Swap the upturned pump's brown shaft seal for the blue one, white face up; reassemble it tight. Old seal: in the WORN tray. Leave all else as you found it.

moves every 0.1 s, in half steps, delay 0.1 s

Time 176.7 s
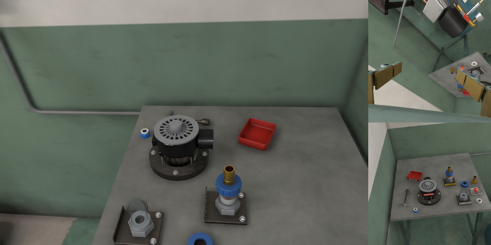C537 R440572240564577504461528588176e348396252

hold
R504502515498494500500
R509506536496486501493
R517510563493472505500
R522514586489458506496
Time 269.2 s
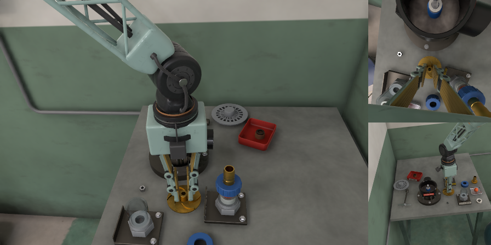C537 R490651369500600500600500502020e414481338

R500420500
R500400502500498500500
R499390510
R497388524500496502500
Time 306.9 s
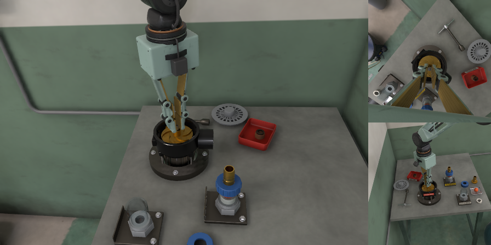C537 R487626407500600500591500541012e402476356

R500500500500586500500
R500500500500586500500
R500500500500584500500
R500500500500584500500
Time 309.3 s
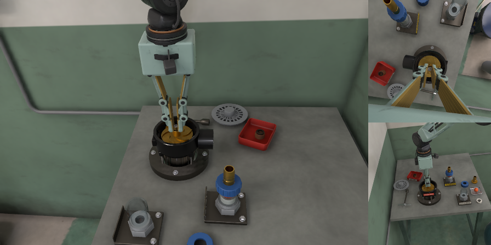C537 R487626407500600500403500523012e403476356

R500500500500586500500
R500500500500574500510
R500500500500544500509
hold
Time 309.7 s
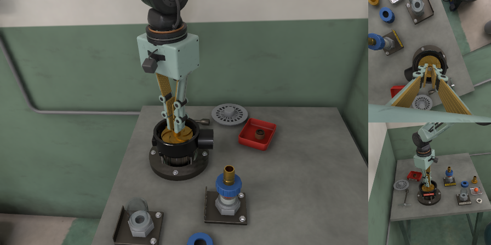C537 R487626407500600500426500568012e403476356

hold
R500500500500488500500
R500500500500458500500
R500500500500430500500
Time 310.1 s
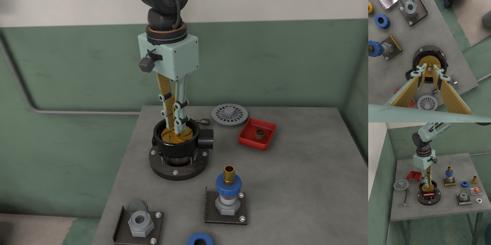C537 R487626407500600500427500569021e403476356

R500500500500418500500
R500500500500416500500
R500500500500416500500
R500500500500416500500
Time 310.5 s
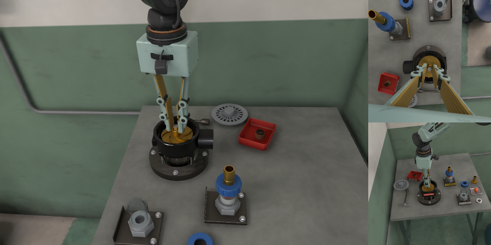C537 R487626407500600500401500517021e403476356

R500500500500416500500
R500500500500416500500
R500500500500416500500
R500500500500416500500
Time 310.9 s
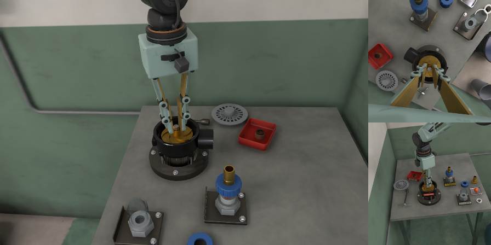C537 R487626407500600500407500464021e403476356

R500500500500416500500
R500500500500416500500
R500500500500416500500
R500500500500416500500
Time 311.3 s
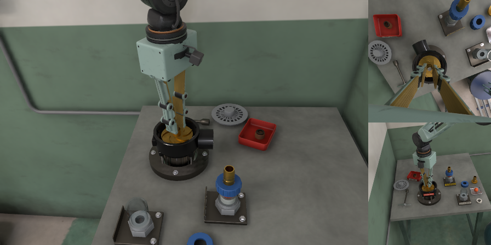C537 R487626407500600500451500413021e403476356

R500500500500416500500
R500500500500416500500
R500500500500416500500
R500500500500416500500
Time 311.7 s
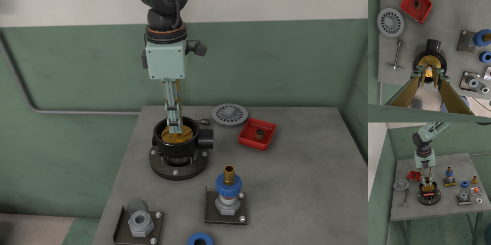C537 R487626407500600500509500400021e403476356

R500500500500416500500
R500500500500416500500
R500500500500416500500
R500500500500416500500
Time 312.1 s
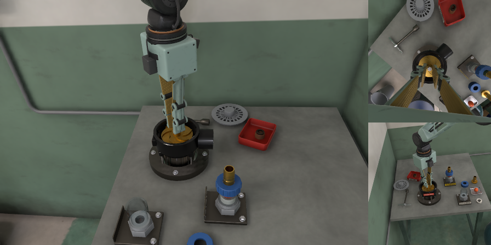C537 R487626407500600500559500419021e403476356

R500500500500416500500
R500500500500418500500
R500500500500416500500
R500500500500416500500
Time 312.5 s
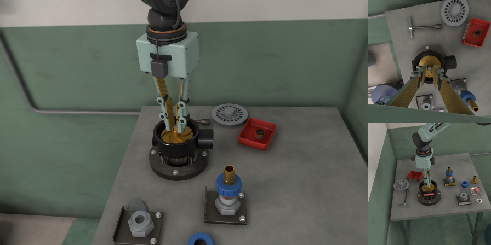C537 R487626407500600500597500474021e403476356

R500500500500418500500
R500500500500440500500
hold
hold
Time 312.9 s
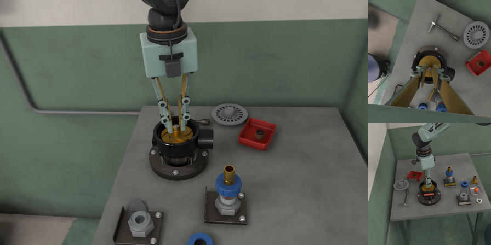C537 R487626407500600500597500524021e403476356

R500500500500500500479
hold
hold
hold
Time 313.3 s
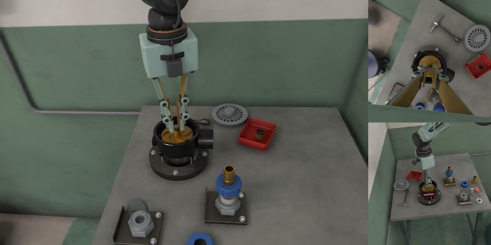C537 R487626407500600500597500524013e403476356

R500500500500502500500
R500500500500526500500
R500500500500558500500
R500500500500578500500
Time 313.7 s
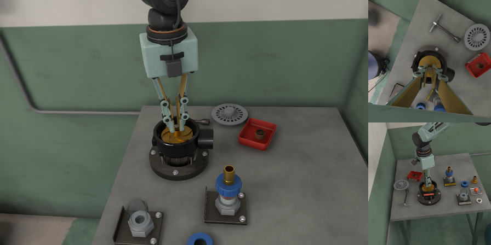C537 R487626407500600500599500512012e403476356

R500500500500584500500
R500500500500584500500
R500500500500584500500
R500500500500584500500
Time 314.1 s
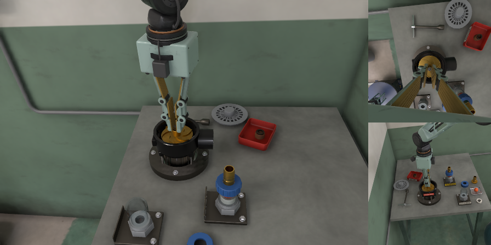C537 R487626407500600500592500460012e403476356

R500500500500584500500
R500500500500584500500
R500500500500584500500
R500500500500584500500
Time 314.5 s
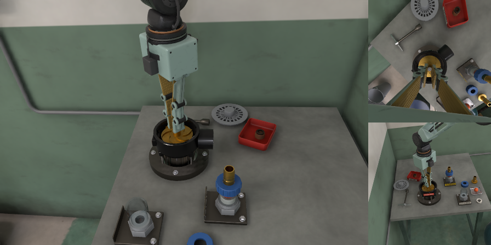C537 R487626407500600500546500411012e403476356

R500500500500584500500
R500500500500584500500
R500500500500584500500
R500500500500584500500
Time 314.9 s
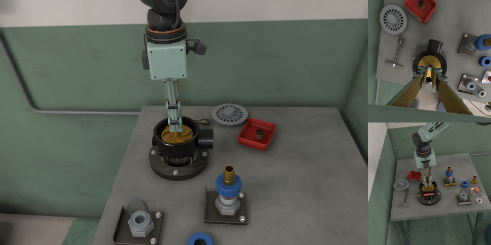C537 R487626407500600500486500401012e402476356

R500500500502584500500
R500500500502584500500
R500500500500584500500
R500500500500584500500
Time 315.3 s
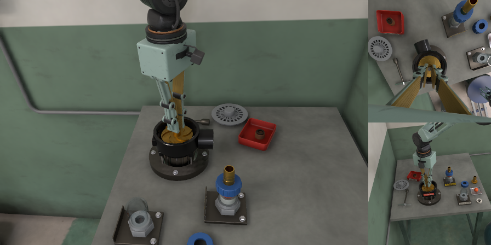C537 R487626407500600500438500422012e403476356

R500500500500584500500
R500500500502584500500
R500500500502576500500
R500500500500548500500
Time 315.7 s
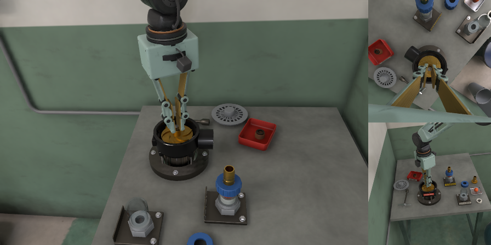C537 R487626407500600500403500478012e403476356

hold
hold
R500500500502502500513
hold
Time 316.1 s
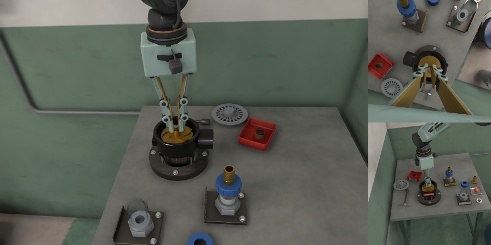C537 R487626407500600500400500491012e403476356

hold
hold
hold
hold
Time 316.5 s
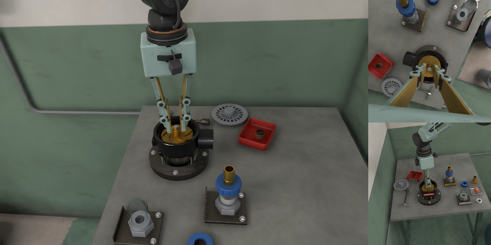C537 R487626407500600500400500491025e403476356

R500482502500498500500
R499464508500490500514
R493458535500472500500
R487470565498456500540
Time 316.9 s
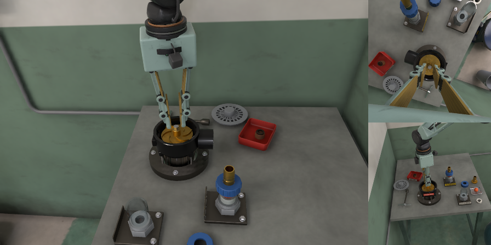C537 R487620409500600501402500483029e401473357

R481488590498448500500
R478494600498444500540
R477498604500444500530
R477504604502444500539
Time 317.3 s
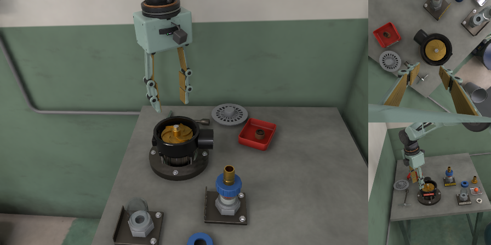C537 R482618429500600499416499447086e397480368

R480512600502444500500
R481526592502442498518
R485552579502440498500
R488574557502442498500
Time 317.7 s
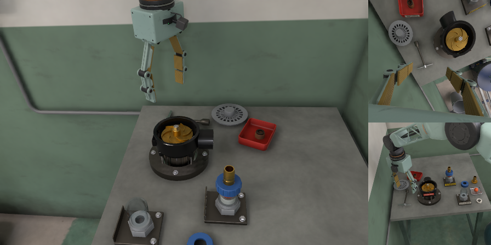C537 R478622448500600499445499417118e394494379

R493586533502448500500
R498584516504458501500
R501566504504470499500
R500546500504482499500
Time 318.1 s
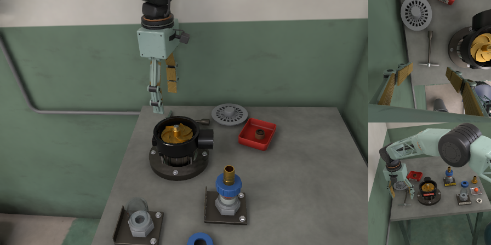C537 R478639452499600499473499404118e395508383

R498522500502492498500
hold
hold
hold
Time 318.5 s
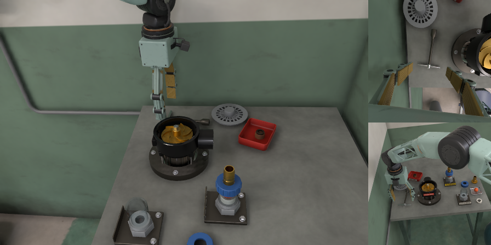C537 R477641452500600500477500403118e395508383

R504522501500500500494
R504542503500500500492
R504554503500502500500
R502546500
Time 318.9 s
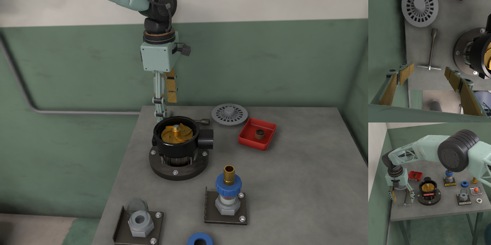C537 R478648453500600499477499403110e396514383

R502540500
R502536500
R500522500
hold
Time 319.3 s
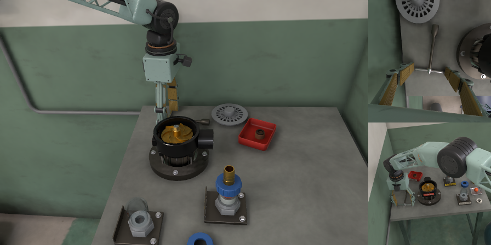C537 R478655453500600500476500403110e397520384

R500498500
R500502500500500500485
hold
hold
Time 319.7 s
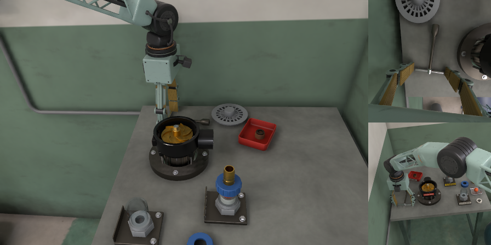C537 R478655453500600500476500403102e397520384

hold
hold
hold
R502484498500500498500
R506462499499500494500
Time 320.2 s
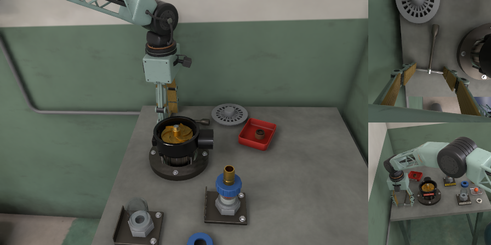C537 R478655453500600500476500403096e397518384

R508440499499500492500
R510432497497500492500
R513432496497500492500
R514430498497500492500
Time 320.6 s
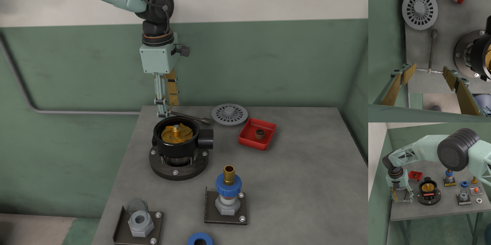C537 R480645452505600499476501403096e395509383

R514432498495500491500
R517434496495500491500
R517434494495500489500
R521434495497500490500
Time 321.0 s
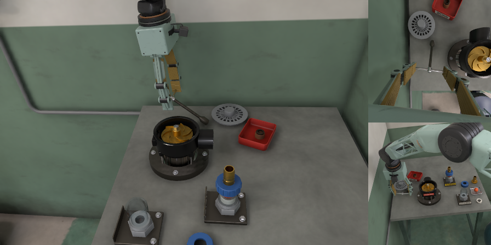C537 R483629451512599497476500403096e392495383

R521436495497500492500
R523438495497500492500
R519448495497500492500
R514460498497500493500
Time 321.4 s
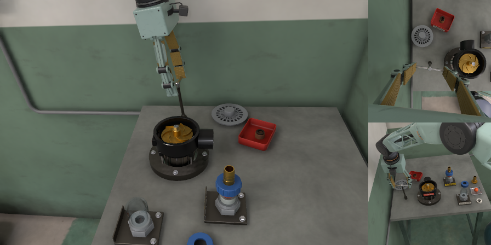C537 R488616450519598496476500403096e390488381

R508480499
R504494501498500498500
hold
R500500500500500498490
